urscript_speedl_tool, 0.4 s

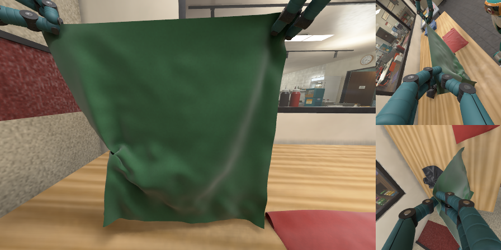R 154 -112 221, -27 81 52, -32 43 -84, 0, tips 0 -7 146, 12 4 147, -12 4 149. L -219 -116 228, 84 50 19, -22 65 -73, 0, tips 0 3 146, 12 -1 147, -12 -6 148. Base. Head 0 12. Camera 1097, 0 21 98, 100 0 0

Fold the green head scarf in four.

speedl(in_tool([0.000, 0.000, 0.000, 0.00, 0.00, 0.00]), a=5) # right
rq_move(255) # right
set_thumb([0.000, 0.000, 0.000]) # right
set_index([0.000, 0.000, 0.000]) # right
set_middle([0.000, 0.000, 0.000]) # right
speedl(in_tool([0.004, -0.002, 0.002, 0.00, 0.00, 0.00]), a=5) # left
rq_move(254) # left
set_thumb([0.000, 0.010, 0.004]) # left
set_index([0.000, -0.007, 0.004]) # left
set_middle([0.000, -0.008, 0.002]) # left
set_base([0.000, 0.000, 0.000])
set_head([0.00, 0.00])
